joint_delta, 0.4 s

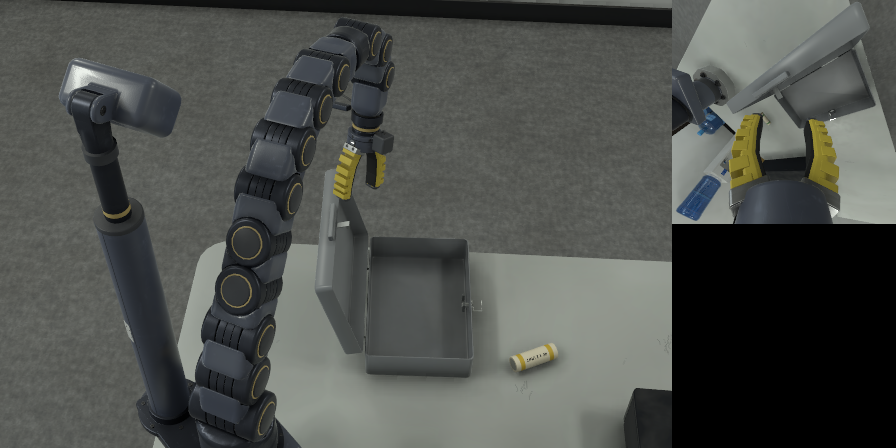R joints -27 13 -1 16 2 32 112, 356 190 284, -27 -14 -95, 96 8 -28, 46. Camera -276 -589 1277, 41 54 -73, 78 -62 -3

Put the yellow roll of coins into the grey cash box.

R554538553480437508178498
